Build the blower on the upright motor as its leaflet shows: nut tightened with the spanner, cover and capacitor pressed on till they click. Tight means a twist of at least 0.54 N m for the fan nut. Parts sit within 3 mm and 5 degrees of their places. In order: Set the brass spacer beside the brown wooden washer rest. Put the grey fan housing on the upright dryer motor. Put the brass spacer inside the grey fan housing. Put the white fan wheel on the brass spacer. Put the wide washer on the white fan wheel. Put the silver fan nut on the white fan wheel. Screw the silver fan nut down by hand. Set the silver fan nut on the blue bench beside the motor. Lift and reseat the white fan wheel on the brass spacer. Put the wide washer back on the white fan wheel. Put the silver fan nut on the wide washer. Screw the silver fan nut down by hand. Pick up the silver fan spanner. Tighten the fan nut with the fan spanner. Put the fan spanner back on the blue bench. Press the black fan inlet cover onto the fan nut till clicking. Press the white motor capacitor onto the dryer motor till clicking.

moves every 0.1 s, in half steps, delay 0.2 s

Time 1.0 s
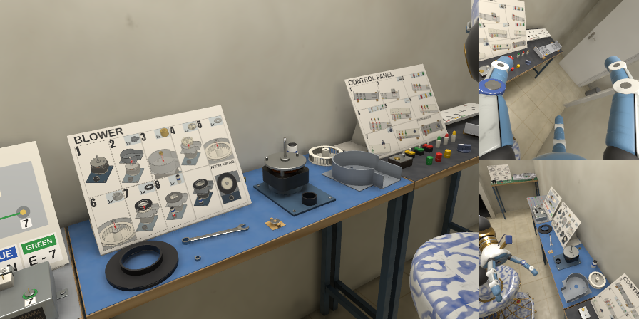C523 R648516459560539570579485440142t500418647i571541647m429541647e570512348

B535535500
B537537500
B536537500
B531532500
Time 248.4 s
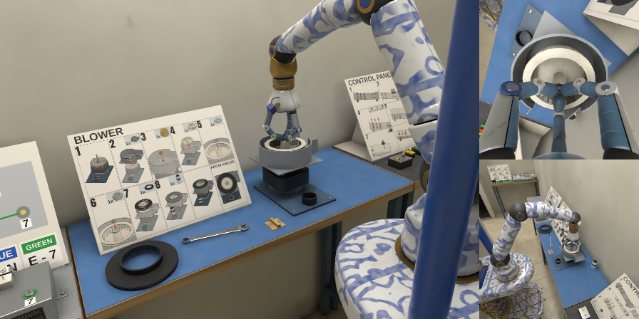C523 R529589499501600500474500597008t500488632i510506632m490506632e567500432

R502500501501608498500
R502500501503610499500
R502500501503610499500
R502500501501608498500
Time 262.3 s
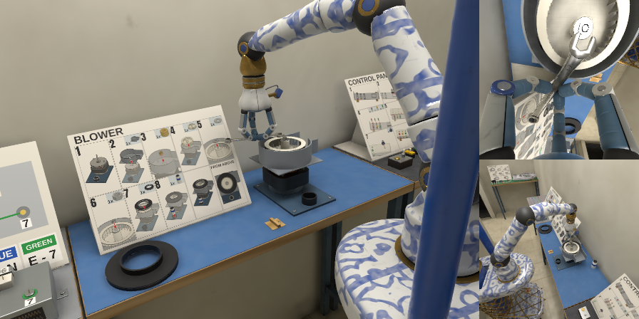C523 R509587492500600500516500401008t500480632i507504633m493504633e569505441

hold
hold
hold
R499504502504500500500
R499508502510500499500
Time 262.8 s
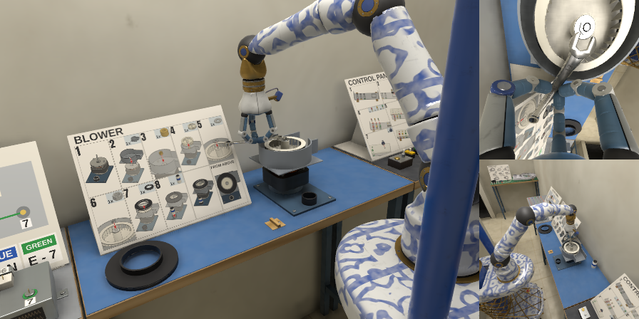C523 R509587492500600500516500401008t500480632i507504633m493504633e569505441

R500506500
R502502501503500499500
R505502503
R508500503
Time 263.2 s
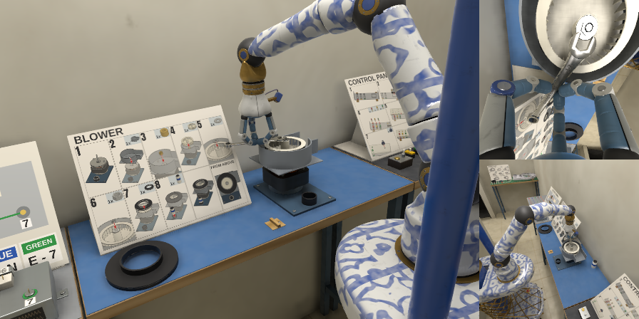C523 R509589493500600504516504401008t500480632i507504633m493504633e569504440

R508498503
R508500503
R510500504
R500498500
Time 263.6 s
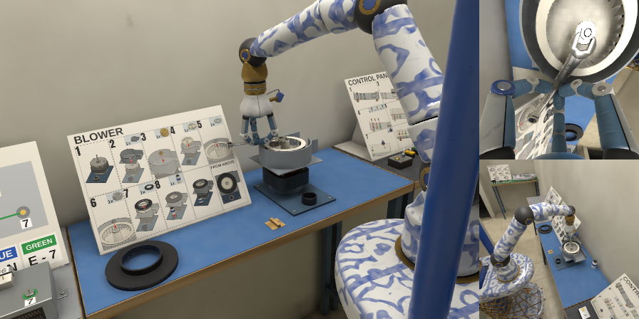C523 R510589493500600504517504401008t500480633i507504633m493503633e570504440

hold
R498500499
hold
hold
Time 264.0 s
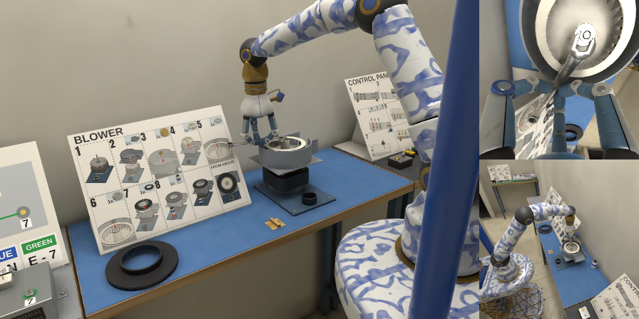C523 R510589493500600504516504401007t500480632i506504633m494504633e570504440

Rt500505498i495496496m506496496
hold
R500498496500496500500
R501498491500490500500
R501500494500490500500i495496496
R506500499
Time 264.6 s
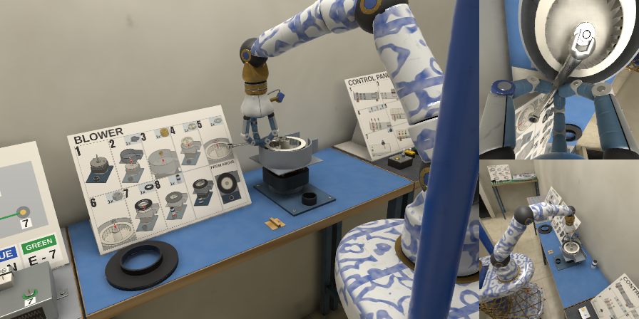C523 R510589492500600505520504402007t500480633i506504633m494504633e570503439

R508500503
R510498504
R508498505
R507500504
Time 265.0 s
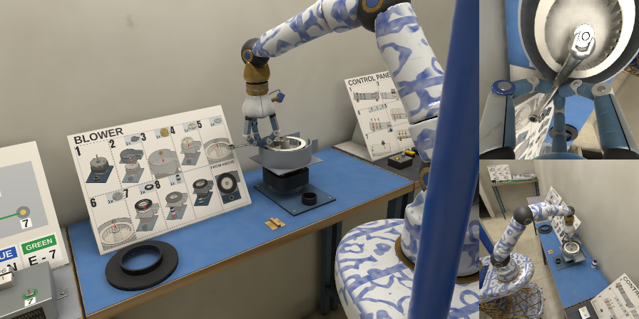C523 R511589492500600505522504403007t500480633i506504633m494504633e571503439

R507500504
hold
R504498500
hold
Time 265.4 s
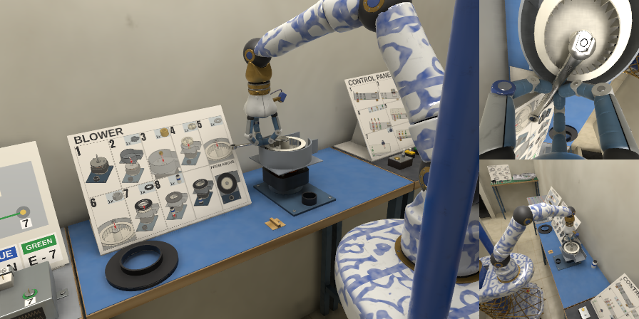C523 R512589493500600505522504403007t500480633i506504633m494504633e572503439

hold
R501500503
R498500506497506501500
R498502511496514500500
R498502515494518498500
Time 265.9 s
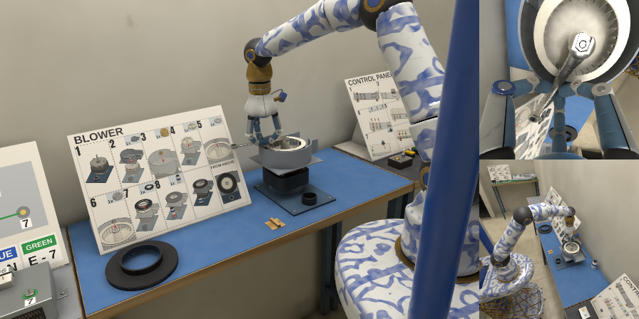C523 R512589494500600504520504402007t500480633i506505633m494504633e571503440

R498500515494518498500
R498500515496516500500
R498500515497516501500
R498500518497518501500
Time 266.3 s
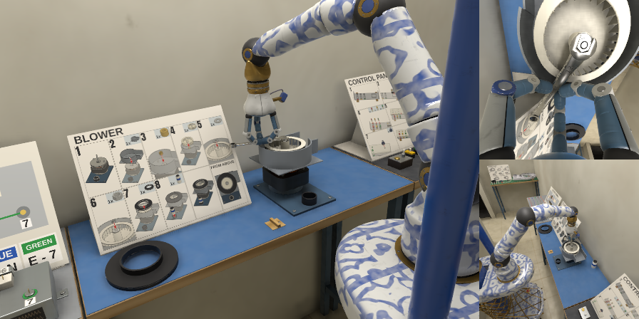C523 R512589496501600500508500400007t500481632i506506633m494505634e569506443

R499502521500518500500
R499502521500518500500
R500502519500516500500
R501502517500510500500i494493495
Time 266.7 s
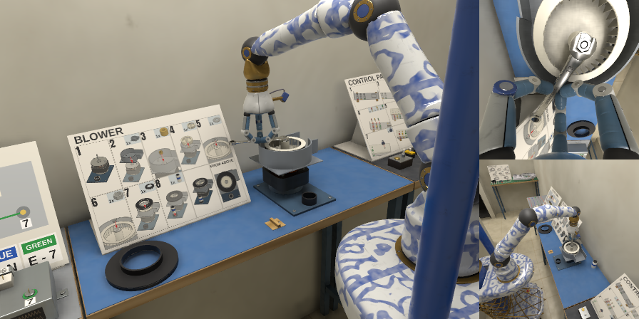C523 R511589498501600498496499400008t500483632i507507633m495507634e568508445

Rt500502499
hold
hold
R502504508
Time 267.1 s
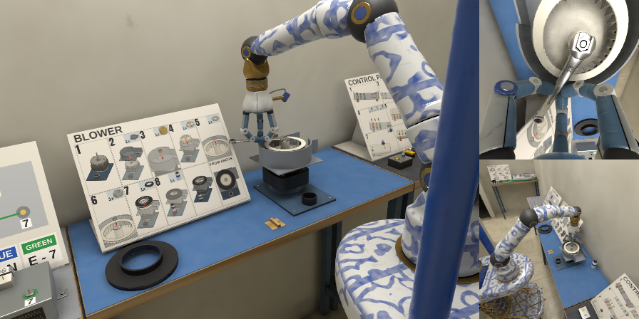C523 R511589499500600498490498401008t500484631i507508634m495508634e568508445

R501504506
R502502501500496500500
R502502497500492500500
R503502495500490500500
R501502494500490500500
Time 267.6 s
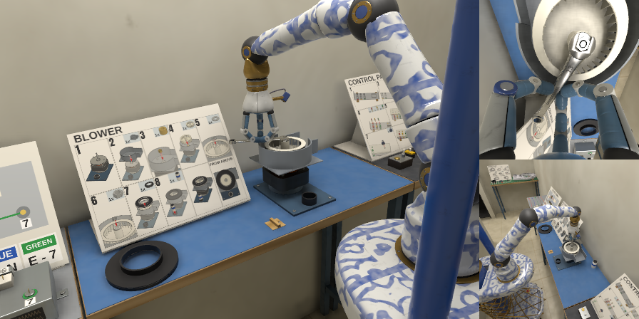C523 R511589498500600498493498400008t500482632i507507633m495507634e568507444

R503500495500490500500
R501500494500492500500
hold
R502498497
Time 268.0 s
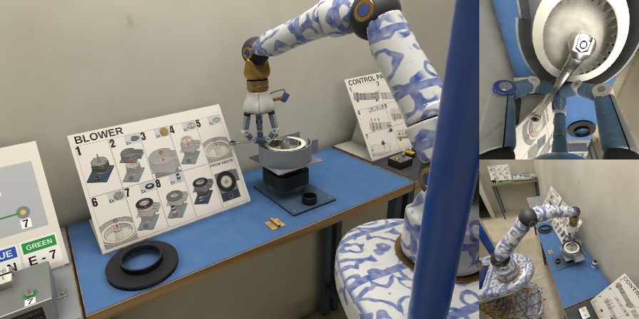C523 R512589497500600498500498400007t500481633i506505633m494505634e569507444

hold
hold
R501498498
R498496496501498498500
R494496494
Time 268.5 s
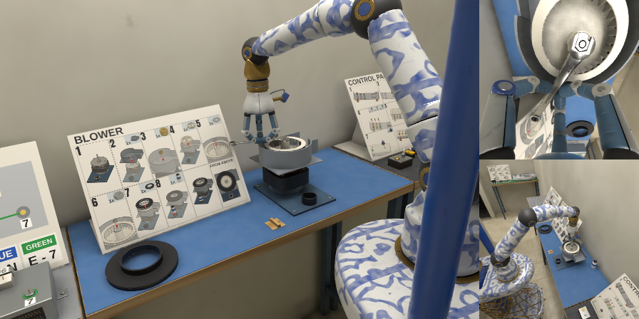C523 R512589496501600499501499400007t500481633i506505633m494505634e569506443

R487498494
R483498494
R479494492
R485482493499504502500
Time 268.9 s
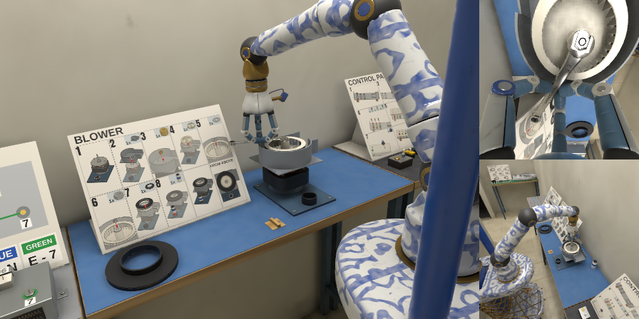C523 R510589496501600499501499400007t500480633i507505633m495505634e568507443

R496472495499512502500
R514466492500526500500
R532464490501542498500i494496496
R546468491500554500500
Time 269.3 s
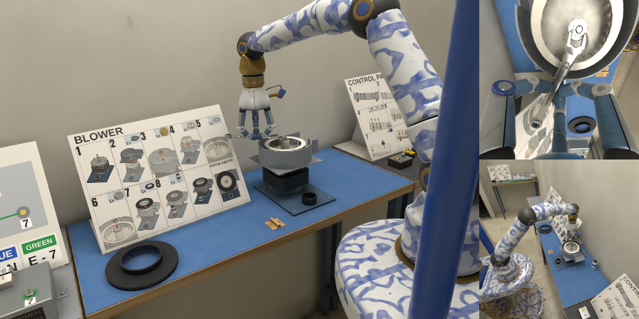C523 R511583494500600499487499401007t500480634i507503633m495504633e568505441

R551476494500562500500t500503499i494498497m506497496
R550482503498566499500
R538488507499554497500t500503502i498501501m502501500
R518494505t500504502
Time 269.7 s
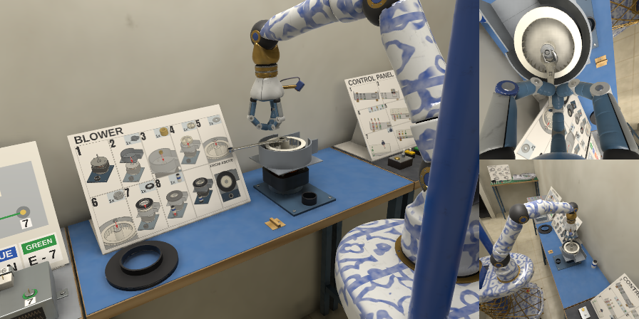C523 R521578494500600499444499417001t500485631i506501632m494501633e573499435

R503498499500506500500t500504501
R500500500500500500500t500505500m503500499
Rt500505500
R497500501500496500500t500499500i504504499m496503499
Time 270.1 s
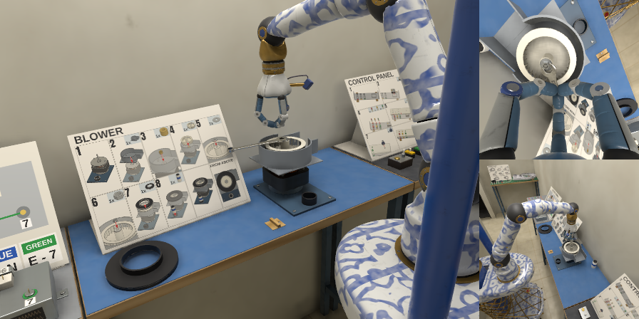C523 R523577494500600499439500421000t500490633i506502634m493503634e574499434

R488500500498486499500t500492499i509506498m491506498
R479502499498474496500t500486499i513508498m487508498
R471508501499464494500t500484501i514508500m486509500
R466510502497458493500t500489501m490506500
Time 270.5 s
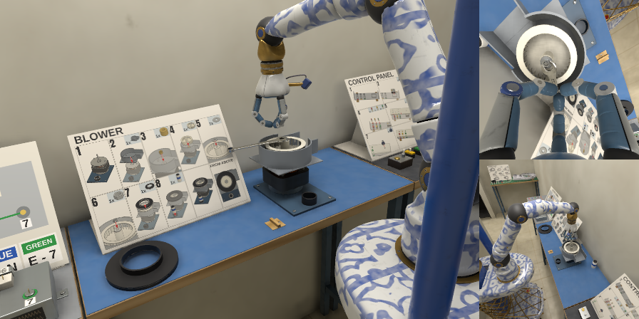C523 R520578494502600498448499415015t500483632i513507632m487507632e572500436

R464514501497452493500t500495500
R461518499496450495500i503502500
R462520500496452495500
R466520502497458493500
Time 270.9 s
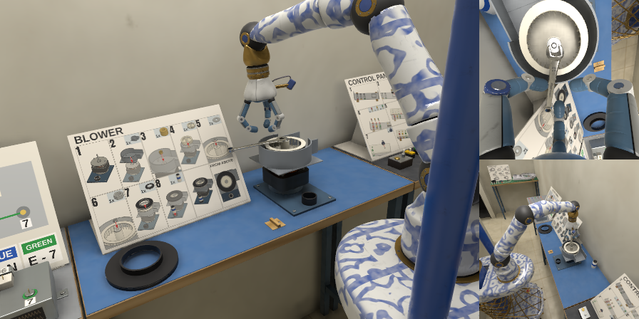C523 R512581494507600497480499402037t500473633i523513633m477513633e567506441

R471518501499464494500
R479514499499472497500
R491508499
R497502501
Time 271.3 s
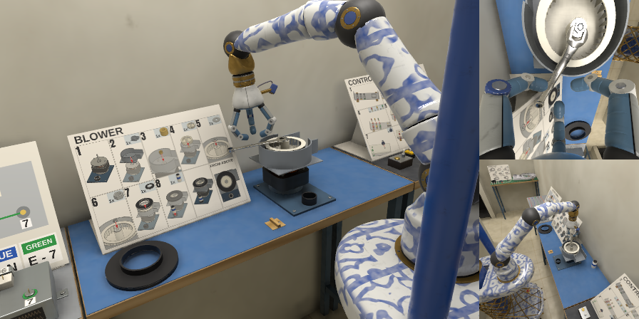C523 R506585494512599498507497400038t500473633i524514633m477513633e561511445

R500500500500500500500
hold
R500502500
R502512501
R503522499501500498500
R503526499
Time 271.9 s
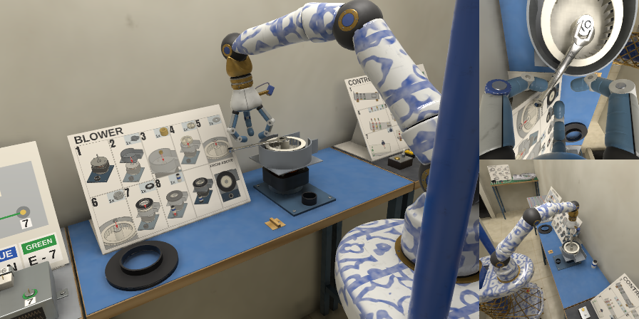C523 R506586494512599498509497400038t500473633i524514633m477513633e561511445

R501524498499500497500
R502518501
R499512502
R500506500
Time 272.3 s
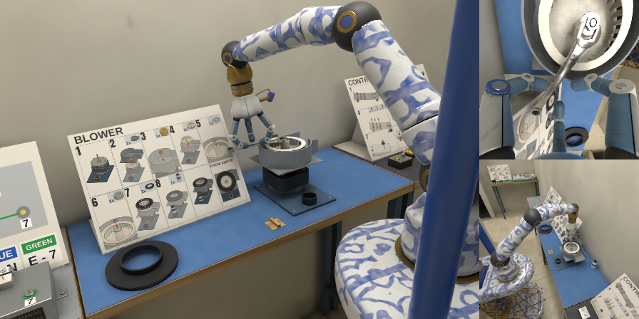C523 R506591494514599498509497400038t500473633i524514633m477513633e560512446

hold
hold
R502500501
R502502501
hold
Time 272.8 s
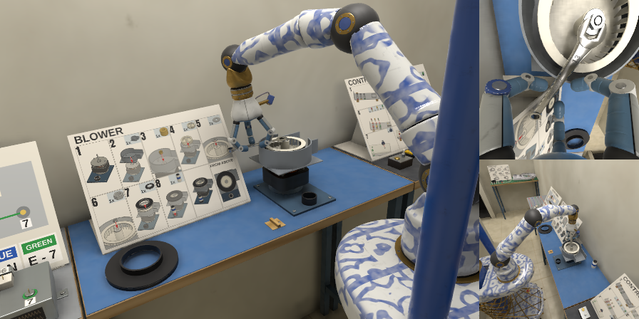C523 R506592495514599498509497400038t500473633i524514633m477513633e560513446

hold
Rt500504500i498499501m502499500
Rt500506500i496498501m504498500
Rt500506500
Ri496497500m504497500
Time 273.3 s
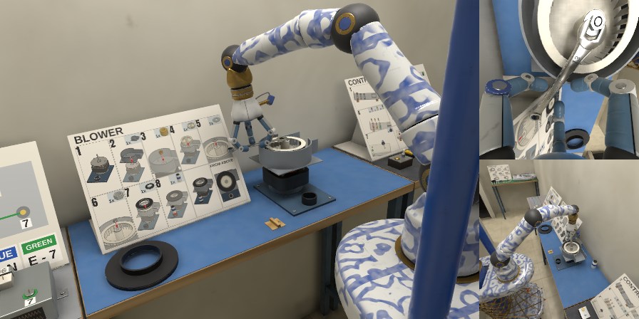C523 R507592495514599498509497400034t500476633i522513632m478513633e560513446

Rt500503500i496497500m504497500
Rt500498500i496497500m504497500
Ri496498501m504498500
Ri501501501m504498500
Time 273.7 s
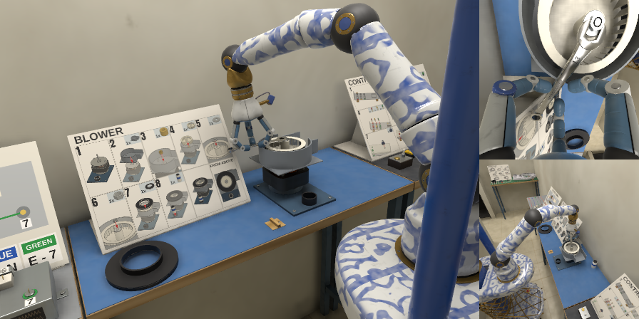C523 R507592495514599498509497400025t500479633i518510632m483510633e560513446

Rm504498500
Ri502501500m504498500
Rm504498500
Rm504498500
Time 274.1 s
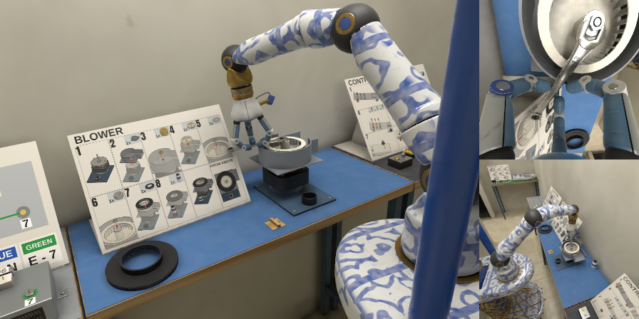C523 R507592495514599498509497400023t500477633i518510632m487507633e560513446

Rm504497500
Rm504497500
Rm505497500
Rm505497500
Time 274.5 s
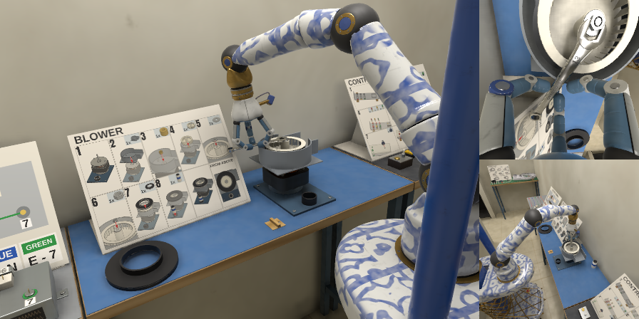C523 R506592495514599498509497400020t500477633i518510632m491505633e560513446

Rt500504499i498500500m502499498
Rt500506498i495498498m504497496
hold
hold
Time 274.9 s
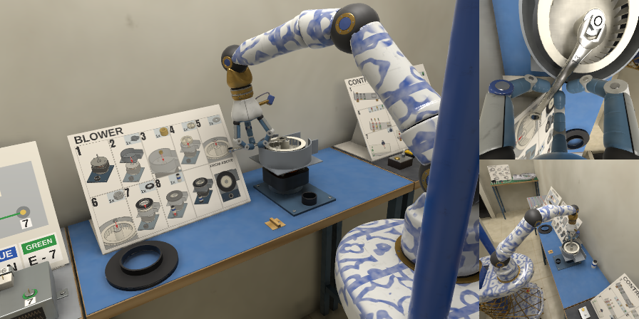C523 R506592495514599498509497400016t500478633i518510632m495504633e560513446

hold
Ri499500500
hold
hold
hold
R501498498
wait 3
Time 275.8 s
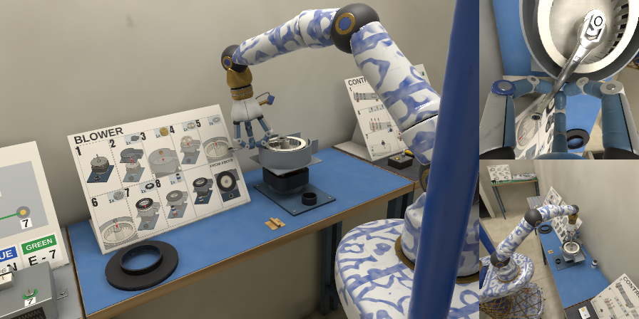C523 R506592495514599498509497400012t500480632i513508630m496505632e560513446

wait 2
R500498500499500497500i501500501m500498499
R500498500501500494500t500501499i502501501m494501500
Rt500499500i504502502m488505501
R500500500501500498500t500498500i505502502m486506501
R500500500m488505501
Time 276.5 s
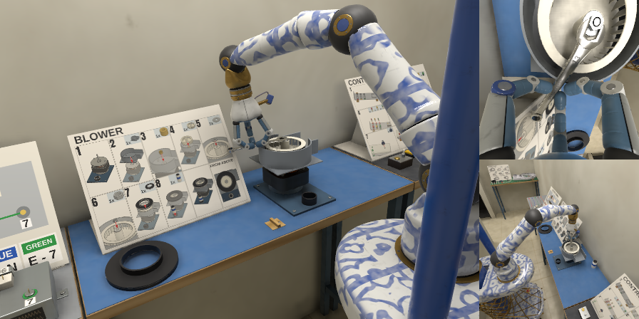C523 R507592495517599499509497400016t500480632i515509631m492506632e559513446

Rt500502501i497498501m503498501
Rt500502500m504498500
hold
Ri495498500m505497500
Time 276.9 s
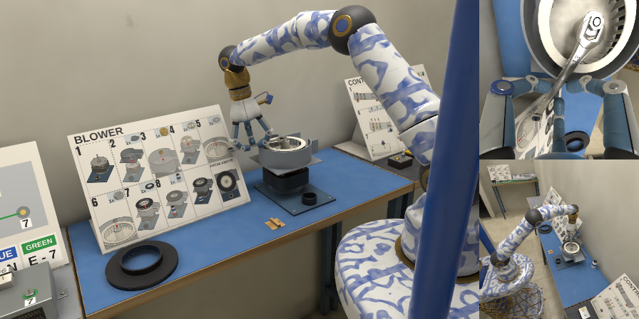C523 R506592495517599499509497400020t500480633i516509633m486508633e559513446

Ri495498500m505497500
Ri495497500
Ri495497499m505497499
Ri495497499m505497499
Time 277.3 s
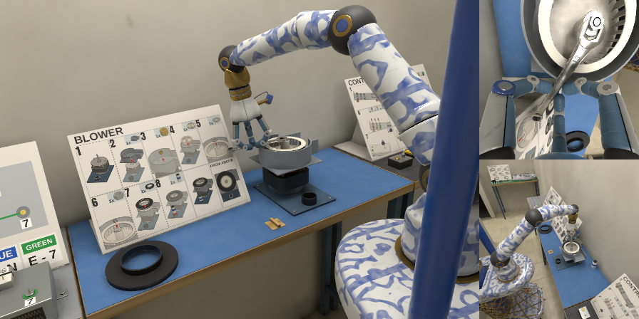C523 R506592495517599499509497400012t500480633i510506633m491506633e559513446

Ri495497500
R500500500i496497500m504497500
Rt500503499i499499498m502498498
Rt500505498i496497496m505497496
Rm505497495
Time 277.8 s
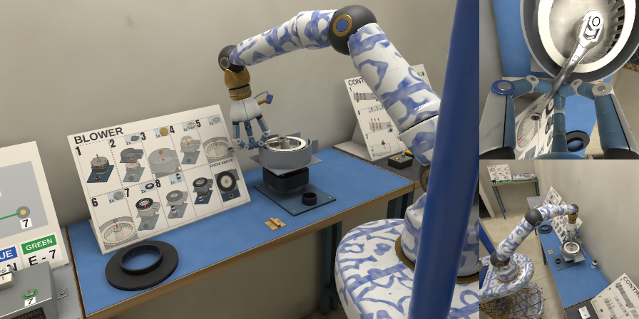C523 R506592494517599499509497400008t500479633i507504634m494504634e559513446

Rt500505498
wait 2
R498500499
R497500498
R493498496
R492496495
R490490496499500502500
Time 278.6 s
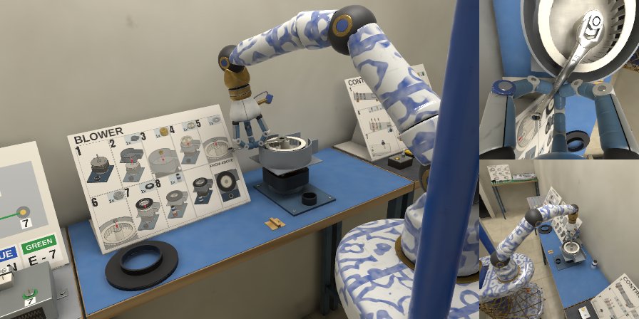C523 R506592494517599499509497400007t500481633i507505633m494504633e558513446

R490484496500500504500
R495478497501500510500
R501474498502498515500
R504474500501498517500
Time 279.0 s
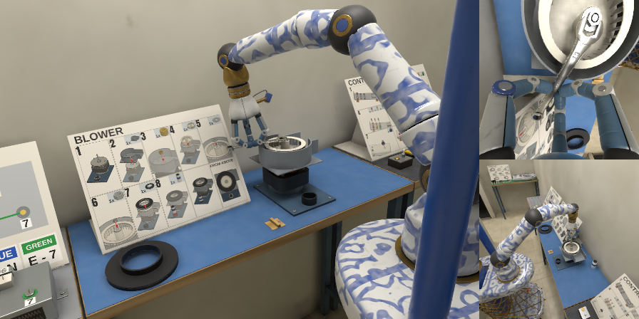C523 R505589494513599499508498400008t500480633i507505633m494505633e560512445

R506474502501500517500
R506482502500500514500
R506490502
R503496502
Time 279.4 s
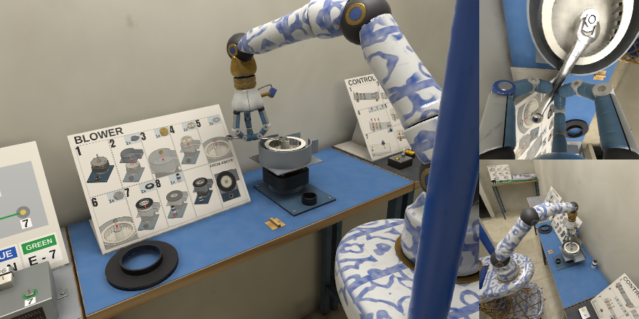C523 R505584494501600500509500400007t500480633i507505633m494504633e566507443

R503498502500502500500
hold
hold
R501500506500504500500
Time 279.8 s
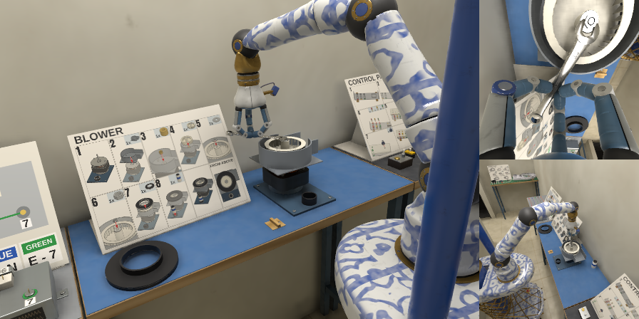C523 R506584494500600500509500400007t500480633i506505633m494504633e567507443

R500502507500510500500
R499502509500512500500
R496502510500512500500
R496500507500508500500
